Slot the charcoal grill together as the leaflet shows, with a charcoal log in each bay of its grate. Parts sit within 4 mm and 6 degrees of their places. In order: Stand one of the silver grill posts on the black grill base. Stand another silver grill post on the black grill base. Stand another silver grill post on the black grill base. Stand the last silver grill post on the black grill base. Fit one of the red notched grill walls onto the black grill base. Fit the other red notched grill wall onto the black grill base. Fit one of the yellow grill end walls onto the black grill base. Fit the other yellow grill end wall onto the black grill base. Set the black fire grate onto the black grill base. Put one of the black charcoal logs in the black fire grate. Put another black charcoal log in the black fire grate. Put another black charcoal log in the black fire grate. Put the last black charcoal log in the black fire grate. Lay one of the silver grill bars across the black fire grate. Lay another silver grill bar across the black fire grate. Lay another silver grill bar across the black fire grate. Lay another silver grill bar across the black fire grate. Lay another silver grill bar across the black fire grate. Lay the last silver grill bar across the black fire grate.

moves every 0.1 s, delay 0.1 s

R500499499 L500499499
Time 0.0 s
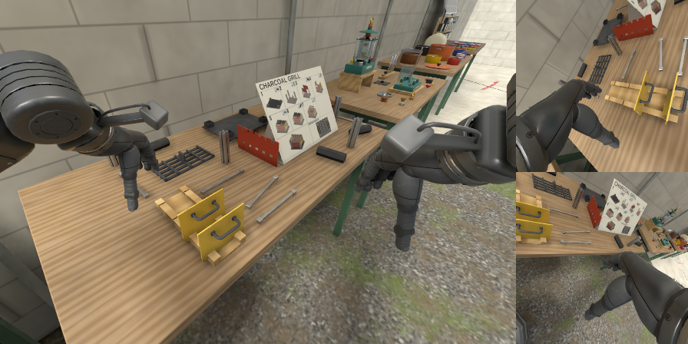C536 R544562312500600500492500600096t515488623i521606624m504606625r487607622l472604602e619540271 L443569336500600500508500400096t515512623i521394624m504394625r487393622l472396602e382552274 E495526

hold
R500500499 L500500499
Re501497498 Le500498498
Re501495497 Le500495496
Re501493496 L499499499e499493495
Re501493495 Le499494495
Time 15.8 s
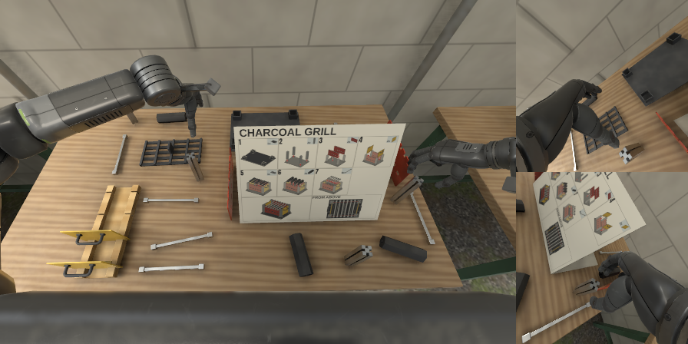C558 R607629328500600500428500569055t515512624i524582625m506582625r490540566l478539560e633551243 L452618370500600500500500400096t515512623i521394624m504394625r487393622l472396602e387567298 E500558

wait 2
R499498500
hold
R499499500t500504500i500497500m500498500
R499502499t500506500i500495500m500495500
R499506499i500495500
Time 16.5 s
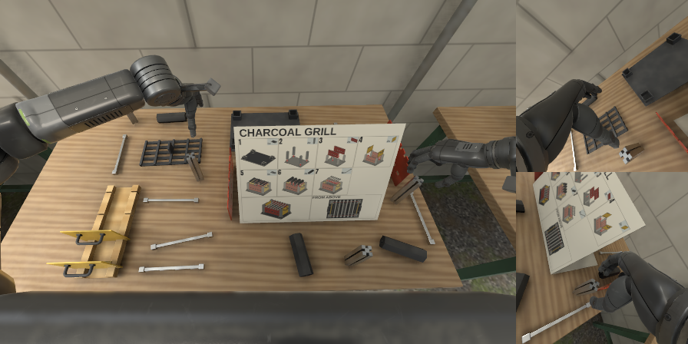C558 R607629328500600500428500569055t515512624i524582625m506582625r490540566l478539560e633551243 L452618370500600500500500400096t515512623i521394624m504394625r487393622l472396602e387567298 E500558

R498513500t500504500i500495500m500496500
R498519500t500504500i500495500m500496500
R498522500i500495500m500496500
R499520501t500503500i500495500m500496500
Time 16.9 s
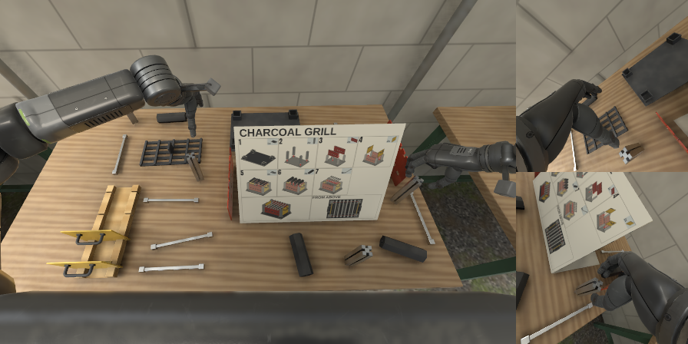C558 R607634328500600500428500569042t515518624i524575625m506576625r490540566l478539560e633552245 L452618370500600500500500400096t515512623i521394624m504394625r487393622l472396602e387567298 E500558

R499513500t500503500i500495500m500496500
R499506500t500503500i500495500m500496500
R498501499t500503500i500495500m500496500
Rt500503500i500495500m500496500
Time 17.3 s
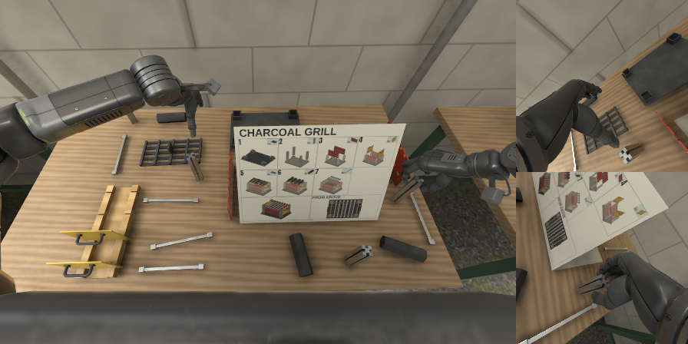C558 R607640329500600500428500569033t515522624i524569625m506571625r490540566l478539560e633553248 L452618370500600500500500400096t515512623i521394624m504394625r487393622l472396602e387567298 E500558

Rt500504500i500495500m500496500
Ri500494500m500496500
Rt500504500i500494499m500496500
Rt500501500i500499499m500496500
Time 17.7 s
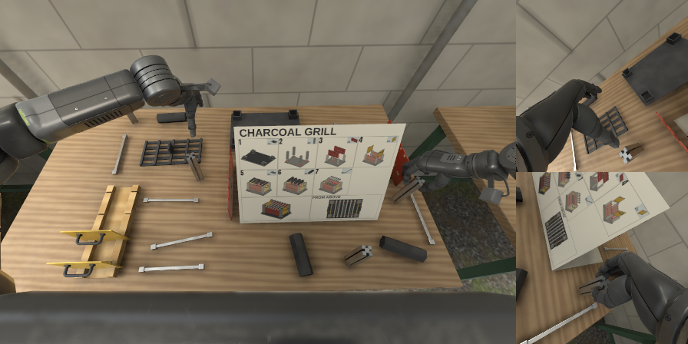C558 R607640329500600500428500569024t515526624i524563626m506566625r490540566l478539560e633553248 L452618370500600500500500400096t515512623i521394624m504394625r487393622l472396602e387567298 E500558

Rt500499500m500496500
Rm500496500
Rt500501500i500501500m500501500
Rt500509498i500498499m500499499r500500499l500500499
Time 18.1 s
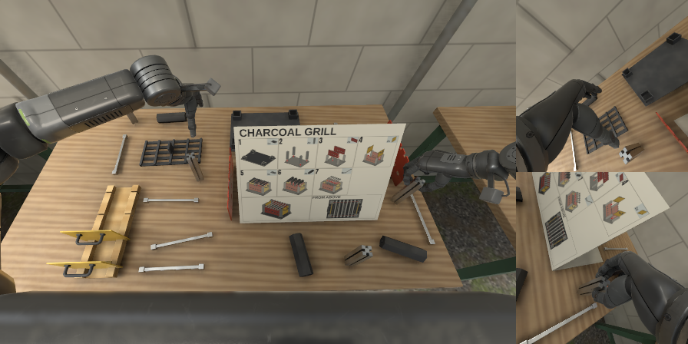C558 R607640329500600500428500569023t515524624i524562625m506562625r490540566l478539560e633553248 L452618370500600500500500400096t515512623i521394624m504394625r487393622l472396602e387567298 E500558

Rt501515497i499495499m500496498r500500497l501500497
Rt501518495i499492498m500492497
Rt501515496r500500497l501501497
Rt501515496i499490497m500491497r500500497l501501497
